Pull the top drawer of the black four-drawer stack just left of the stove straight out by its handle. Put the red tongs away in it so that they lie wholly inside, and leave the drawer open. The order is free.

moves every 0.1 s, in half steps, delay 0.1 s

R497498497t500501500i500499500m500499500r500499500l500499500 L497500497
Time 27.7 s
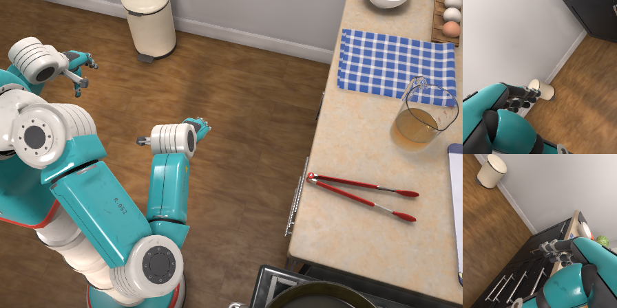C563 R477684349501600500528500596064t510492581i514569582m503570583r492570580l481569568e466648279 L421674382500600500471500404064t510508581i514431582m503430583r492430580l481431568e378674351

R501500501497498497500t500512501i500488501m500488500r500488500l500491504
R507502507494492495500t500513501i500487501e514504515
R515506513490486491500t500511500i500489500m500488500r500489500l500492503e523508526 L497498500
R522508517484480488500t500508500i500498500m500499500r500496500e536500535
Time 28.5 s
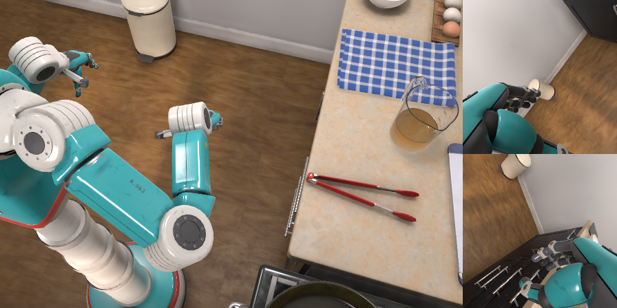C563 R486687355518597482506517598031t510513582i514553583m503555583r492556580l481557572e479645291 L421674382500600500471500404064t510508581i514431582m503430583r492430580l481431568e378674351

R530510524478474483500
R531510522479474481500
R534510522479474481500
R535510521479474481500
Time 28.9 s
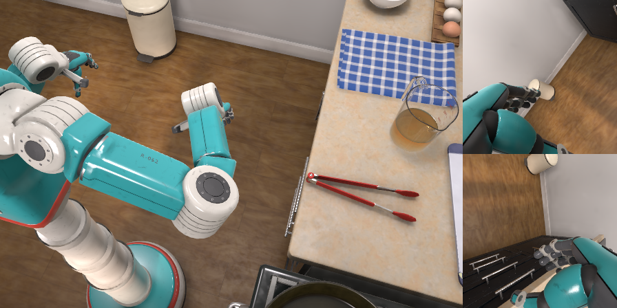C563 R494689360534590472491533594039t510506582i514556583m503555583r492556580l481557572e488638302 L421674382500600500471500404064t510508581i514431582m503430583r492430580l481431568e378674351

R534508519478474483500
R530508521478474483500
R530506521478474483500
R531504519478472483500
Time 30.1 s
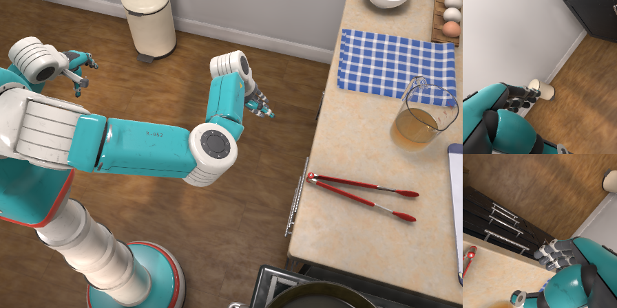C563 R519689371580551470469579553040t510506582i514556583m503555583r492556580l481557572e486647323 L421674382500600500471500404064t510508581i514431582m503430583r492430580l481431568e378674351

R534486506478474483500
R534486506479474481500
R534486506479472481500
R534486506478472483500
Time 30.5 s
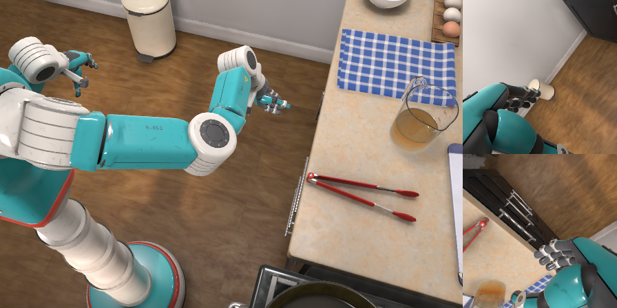C563 R527686373591536480471590533040t510506582i514556583m503555583r492556580l481557572e485646327 L421674382500600500471500404064t510508581i514431582m503430583r492430580l481431568e378674351

R534486504476474482500
R534486504479474481500
R531486504481476483500
R526488504484480485500
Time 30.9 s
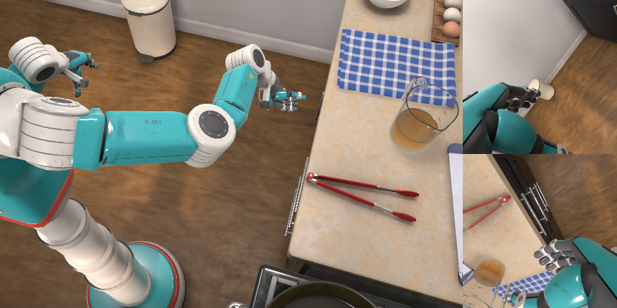C563 R535683375597522493479597513040t510506582i514556583m503555583r492556580l481557572e485645330 L421674382500600500471500404064t510508581i514431582m503430583r492430580l481431568e378674351

R517490502488486489500
R511492499493490493500
R504494498496494496500
hold
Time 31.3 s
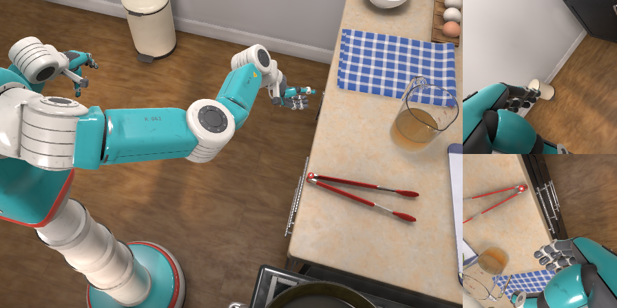C563 R539682375599517499483598505040t510506582i514556583m503555583r492556580l481557572e485645332 L421674382500600500471500404064t510508581i514431582m503430583r492430580l481431568e378674351

hold
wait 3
R493496496
R491496495
hold
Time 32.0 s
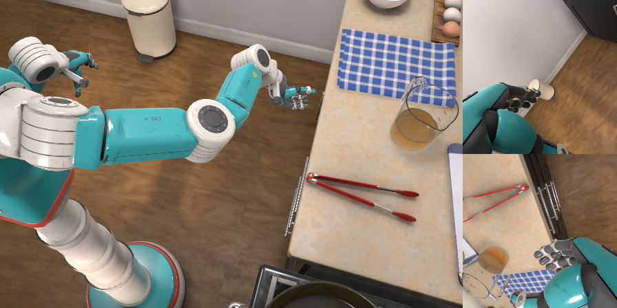C563 R538682375599517499483598505040t510506582i514556583m503555583r492556580l481557572e485644331 L421674382500600500471500404064t510508581i514431582m503430583r492430580l481431568e378674351

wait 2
R497500497 L497502497
R497506497e498510506 L497508497e499506510
R497514497e499520504 L497516497e497514516
R494522498e499528504 L496522499e499524516
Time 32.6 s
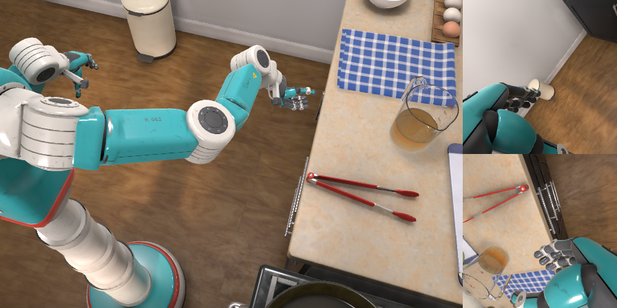C563 R538683375599517499483598505040t510506582i514556583m503555583r492556580l481557572e485646331 L421675382500600500471500404064t510508581i514431582m503430583r492430580l481431568e377675352

R494528498e499534504 L496530499e502530507
R497536497e499540504 L497538497e503538503
R497544497e498546506 L497544497e503542500
R497550497e496550507 L499550499e500546497
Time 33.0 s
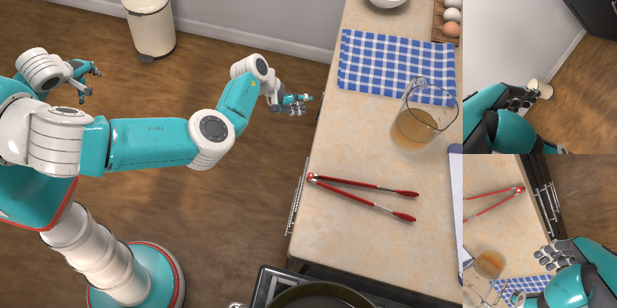C563 R538690375599517500483598505040t510506582i514556583m503555583r492556580l481557572e485655331 L421683382500600500472500404064t510508581i514431582m503430583r492430580l481431568e377683353

R496550496e496550507 L497552500e498546496
R496544496e498546506 L496546499e501544499
R496538499e499542504 L496540499e504542501
R496538499e500542506 L497540497e504542501
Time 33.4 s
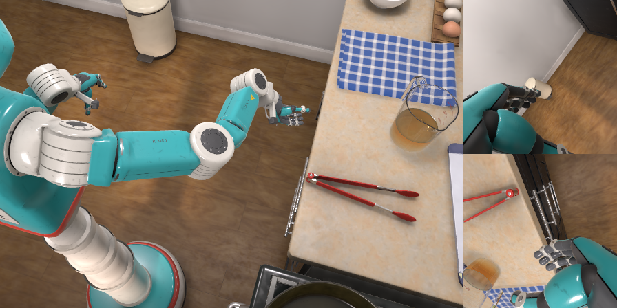C563 R538701375599517499483598505040t510506582i514556583m503555583r492556580l481557572e485664331 L421693382500600500471500404064t510508581i514431582m503430583r492430580l481431568e376693352

R497540497e499544504 L497542497e504542501
R497542497e499546504 L497542497e503542500
R497538497e499544504 L499540499e506542500
R496540496e499544504 L499542499e504542498
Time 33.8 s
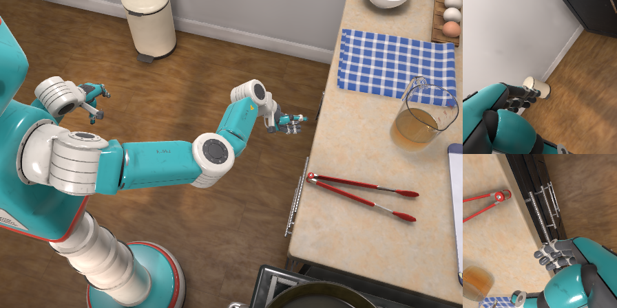C563 R538710375599517500483598505040t510506582i514556583m503555583r492556580l481557572e485673331 L421702382500600500471500404064t510508581i514431582m503430583r492430580l481431568e377702352

R496540496e499542504 L496542499e503542500
R496538499e500542506 L496540499e504542501
R496540499e500544506 L497542497e504542501
R497540497e499544504 L499542499e506542500
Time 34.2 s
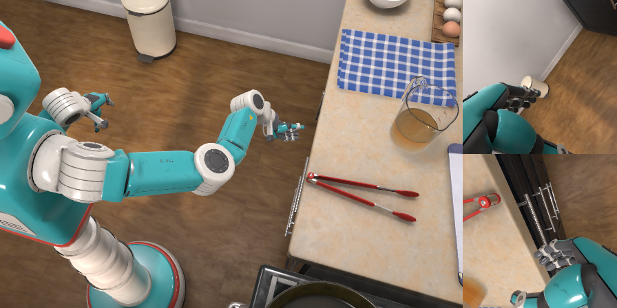C563 R538719375599517499483598505040t510506582i514556583m503555583r492556580l481557572e485682331 L421711382500600500472500404064t510508581i514431582m503430583r492430580l481431568e377711351

R497540497e500542503 L497540497e506542500
R497538497e502542504 L497538497e507542501
R497540497e500544503 L497542497e504544501
R496540496e500544503 L497542500e504544501
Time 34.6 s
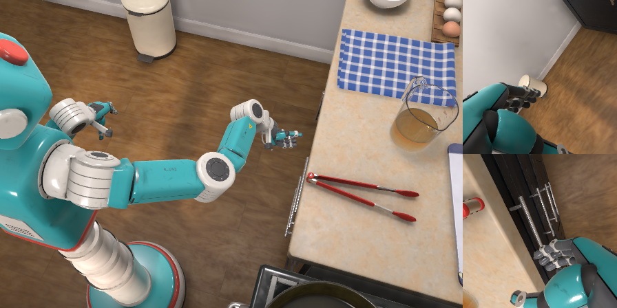C563 R538728375599517500483598505040t510506582i514556583m503555583r492556580l481557572e486691331 L421720382500600500472500404064t510508581i514431582m503430583r492430580l481431568e377720351

R496540496e500544503 L497542500e503544500
R497538497e500544506 L499540499e506542500
R497540497e500544506 L497542497e504542501
R496540499e500544506 L497546497497500500500e503544503
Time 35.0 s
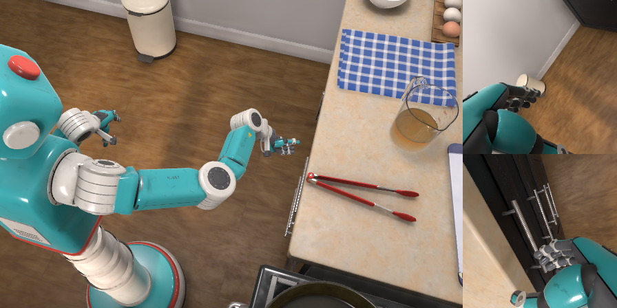C563 R538736375599517500483598505040t510506582i514556583m503555583r492556580l481557572e486700331 L421729382500600500471500404064t510508581i514431582m503430583r492430580l481431568e378729351

R496540499e502544504 L496546499e503544503
R497540497e502544504 L497546500e503544503
R497542497e500546503 L499548499499500501500e501544501
R497542497e499544504 L499548499e503542503
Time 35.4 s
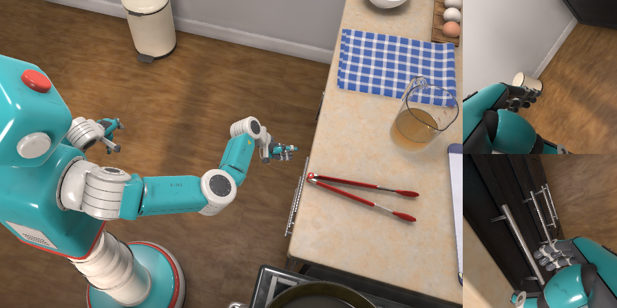C563 R538746375599517499483598505040t510506582i514556583m503555583r492556580l481557572e487710330 L421739382500600498471498404064t510508581i514431582m503430583r492430580l481431568e377739351

R497538497e502542504 L499544499497500500500e504542501
R497538497e502542504 L497544500e503542503
R497538497e502544504 L496544499497500500500e503542503
R497536497e502542504 L497544497e504542504
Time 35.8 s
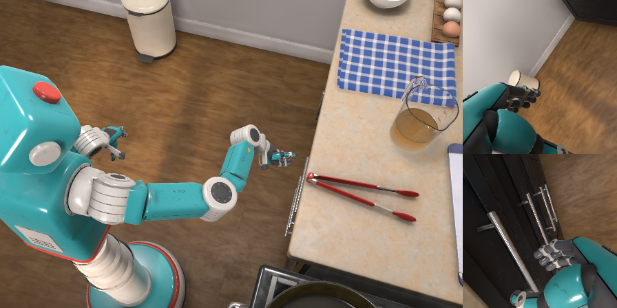C563 R538755375599517499483598505040t510506582i514556583m503555583r492556580l481557572e487718330 L421749382499600497471497404064t510508581i514431582m503430583r492430580l481431568e378748351

R497530497e503540503 L499538499e509542505
R497524497e504534501 L499528499e510536506
R497516497e502524504 L499518499497500500500e509524505
Re499514504 L499510499e504510504
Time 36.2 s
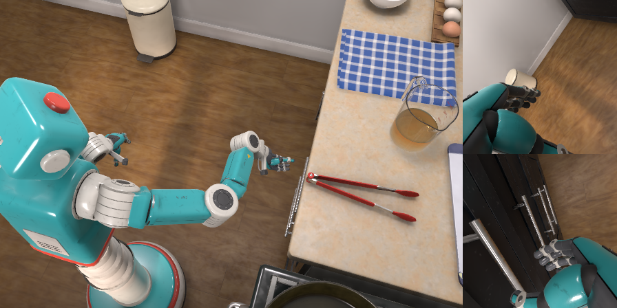C563 R538761375599517499483598505040t510506582i514556583m503555583r492556580l481557572e488725329 L421756382499600496472496404064t510508581i514431582m503430583r492430580l481431568e379755352

L496504499500500500500
R496500499 L496502499
hold
hold
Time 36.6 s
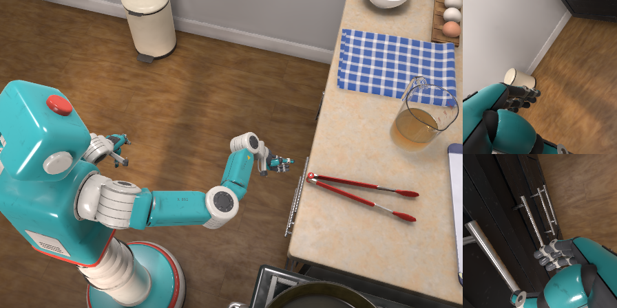C563 R538761375599517500483598505040t510506582i514556583m503555583r492556580l481557572e488726329 L421757382499600495471495404064t510508581i514431582m503430583r492430580l481431568e379755352

hold
R518506489500502500500t500506500i500496500m500495500r500495500l501496500
R540514482500504500500
R554518478497506500500i500495500m500495500r500495500
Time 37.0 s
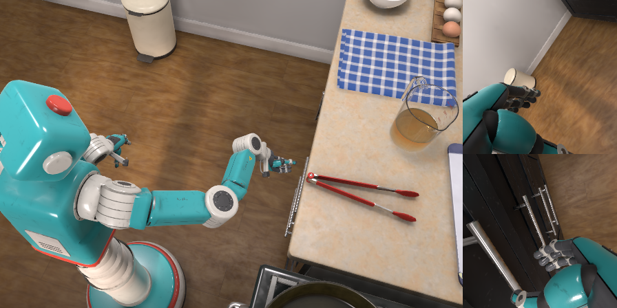C563 R542763373599517498483598505033t510510582i514553583m503552583r492553580l482554572e488726331 L421757382499600495471495404064t510508581i514431582m503430583r492430580l481431568e378755352

R557516478t500505500i500495500m500495500r500495500l500497500
R544510480500502500500t500504500i500495500m500495500r500495500l500497500
R529506486t500504500i500494500m500495500r500495500l500497500
R511502491t500504500i500494500m500495500r500494500l500497500
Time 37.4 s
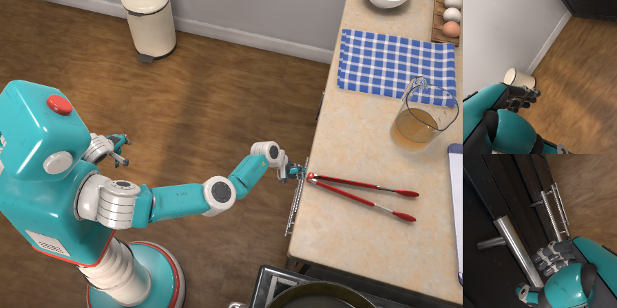C563 R553766370598517496483598505022t510515582i514547583m503546583r492547580l482551572e486726338 L421757382499600495471495404064t510508581i514431582m503430583r492430580l481431568e378755352

Rt500505500i500494500m500495500r500495500l500497500
Rt500505500i500494500m500495500r500494500l500497500
Rt500505500i500494500m500495500r500494500l500497500
Rt500505500i500494500m500495500r500494500l500496500
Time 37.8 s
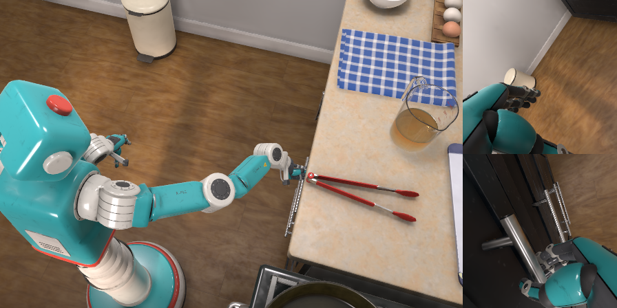C563 R553766370598517496483598505010t510520582i514540583m503541583r492540581l482547572e486726338 L421757382499600495471495404064t510508581i514431582m503430583r492430580l481431568e378755352

Rt500505500i500494500m500495500r500494500l500495500
Rt500505500i500494499m500494500r500494500l500495500
R494496498t500505500m500494500r500499499l500494500
R485496502500502500500t502519491i499489495m500496497r501495498l500489500
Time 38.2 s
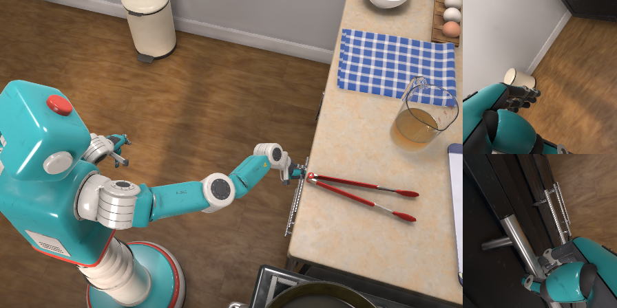C563 R553766370598517496483598505001t510523583i514534583m503534583r491537582l482541572e486726338 L421757382499600495471495404064t510508581i514431582m503430583r492430580l481431568e378755352

R471496506500506500500t505534476i498481489m501492494r501492496
R452498511500508500500t509540459i497475481m501489491r501491496
R433498518499510501500r501491495l502495498
R411496525497514503500r502491496l503495498
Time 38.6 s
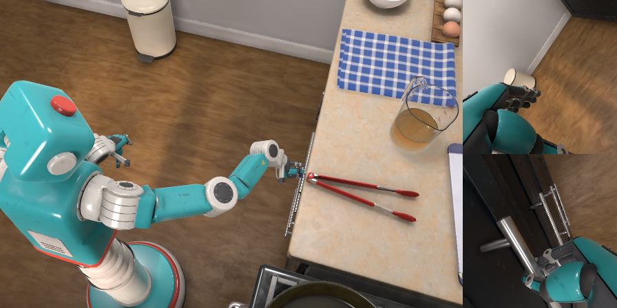C563 R547766371598518490483598505000t511525582i514531581m502532581r491535581l480535573e486727336 L422757382498600495471495404064t510508581i514431582m503430583r492430580l481431568e378756352

R404496527499516501500t508538461i498479484
R407498527500520503500r502493497 L500498497
R408498525500522503500r501493496l502494498 L503498497
R405498528500520503500
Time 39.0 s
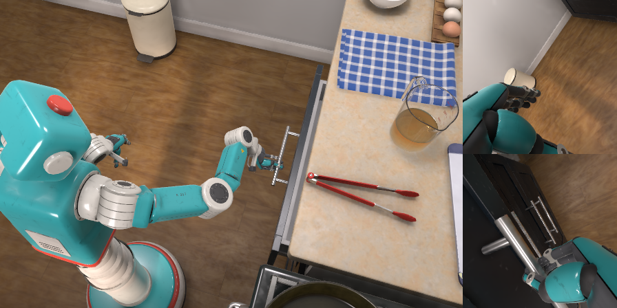C563 R528766377596520478481598505000t511526581i514531581m503530580r492533580l480537574e483730338 L421757382499600495471495404064t510508581i514431582m503430583r492430580l481431568e378755352

R402498528499520501500t508537463
R402498528497520503500m500494496r501495498
R404498530499520504500l503493498
R404498530499520504500t508536465
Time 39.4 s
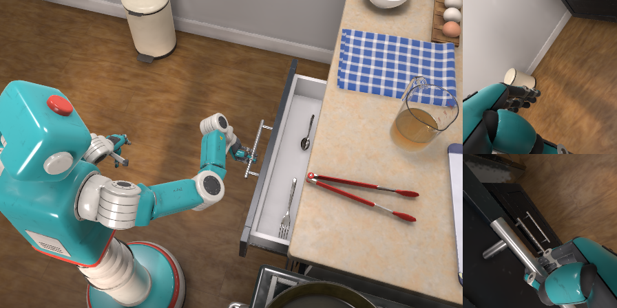C563 R509766382591521465479598505000t511527580i514531581m503529579r492530578l480535573e477734345 L421757382499600495471495404064t510508581i514431582m503430583r492430580l481431568e378755352

R404498530499520501500r501496499
R407498530499518501500r501497499
R414498528499516504500r501497499l502495498
R425498524499516501500r501497499 L499500499
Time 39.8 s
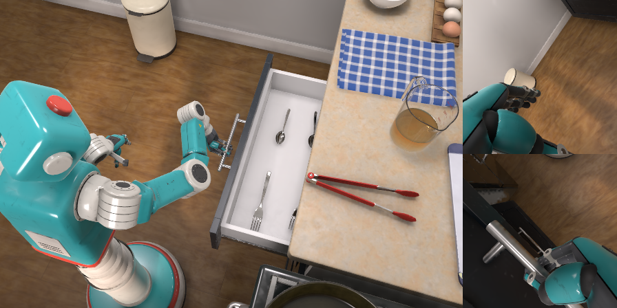C563 R491766388586523454477597506000t511527580i514531581m503528578r492528578l481534573e468736354 L421757382499600495471495404064t510508581i514431582m503430583r492430580l481431568e378755352

R440498519499514501500
R455498514500510500500i498477483
R471498509501508501500t508536465
Rr501498499
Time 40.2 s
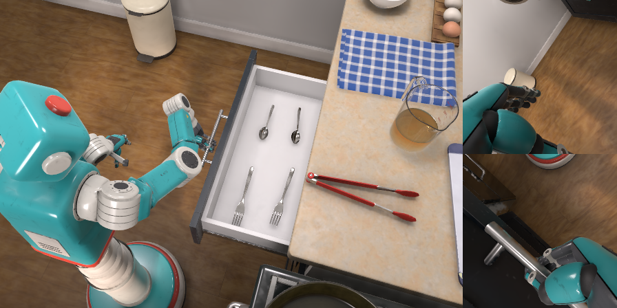C563 R482766391582523447477597506000t511528579i514532582m503526577r493527578l482533573e465733360 L421757382498600495471495404064t510508581i514431582m503430583r492430580l481431568e379755352

R492498503m500497498
hold
Rr499499499
Rt505531476i498481488m500498499r499500499l501497499e507486507
